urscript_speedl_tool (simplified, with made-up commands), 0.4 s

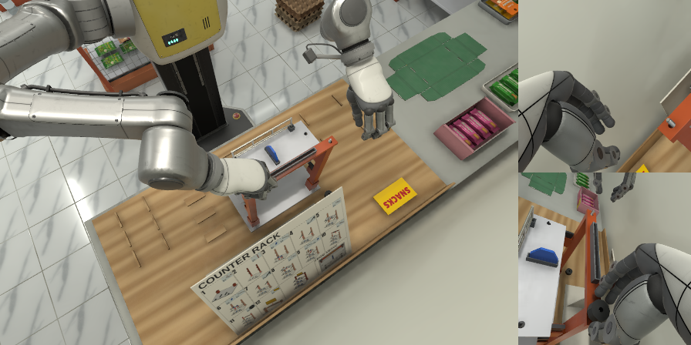R -35 567 198, 0 100 -1, 99 0 14, 32, tips 15 26 134, 26 75 136, 7 75 135, -11 44 71. L 227 549 336, 23 95 -20, -32 27 91, 24, tips 15 -30 134, 25 -70 135, 7 -70 136, -12 -71 132. Base. Camera 1701, -2 92 38, 100 2 0

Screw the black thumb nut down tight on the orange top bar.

right: speedl(in_tool([0.001, 0.000, 0.000, 0.00, 0.00, -1.96]), a=5)
right: rq_move(176)
right: set_thumb([0.000, 0.000, 0.000])
right: set_index([0.000, 0.000, 0.000])
right: set_middle([0.000, 0.000, 0.000])
right: set_ring([0.000, 0.000, 0.000])
left: speedl(in_tool([0.001, 0.000, 0.000, 0.00, 0.00, 0.00]), a=5)
left: rq_move(196)
left: set_thumb([0.000, 0.000, 0.000])
left: set_index([0.000, 0.000, 0.000])
left: set_middle([0.000, 0.000, 0.000])
left: set_ring([0.000, 0.000, 0.000])
set_base([0.000, 0.000, 0.000])
